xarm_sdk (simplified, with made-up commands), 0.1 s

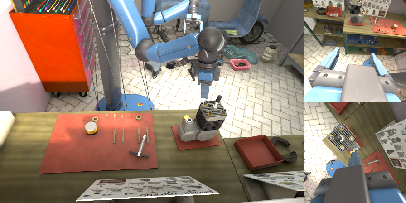R 617 -372 313, 23 -7 -97, 7 -99 9, 0. L 407 189 278, 33 -77 -54, -92 -39 0, 94. Base. Camera 612 -946 803, -24 65 -72, 90 43 8
right.set_servo_cartesian([616.8, -371.9, 312.9, 174.8, -13.1, 5.2])
right.set_gripper_position(0)
left.set_servo_cartesian([406.6, 189.3, 278.1, -179.7, -57.1, -67.2])
left.set_gripper_position(850)
base.move(0.0, 0.0, 0.0)

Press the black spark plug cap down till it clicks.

right.set_servo_cartesian([646.8, -349.3, 314.7, 176.6, -9.9, 5.4])
left.set_servo_cartesian([407.4, 189.6, 277.6, -179.8, -57.1, -67.1])
base.move(-0.1, 0.0, 0.0)
